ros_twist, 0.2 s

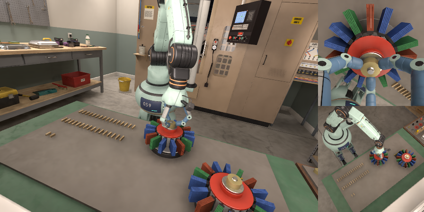R 418 225 908, -1 0 -100, 24 -97 0, 30, tips 0 -24 132, 19 11 133, -20 11 133. Base. Camera 939 325 1208, -88 -26 -40, -33 94 11

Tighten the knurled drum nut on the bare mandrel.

twist: {linear: {x: 0.000, y: 0.000, z: 0.000}, angular: {x: 0.00, y: 0.00, z: -0.16}}
gripper: {position: 0.013}
thumb: {thumb_x: 0.000, thumb_y: 0.052, thumb_z: -0.035}
index: {index_x: -0.063, index_y: -0.033, index_z: -0.055}
middle: {middle_x: 0.064, middle_y: -0.037, middle_z: -0.056}
cmd_vel: {linear: {x: 0.000, y: 0.000}, angular: {z: 0.00}}
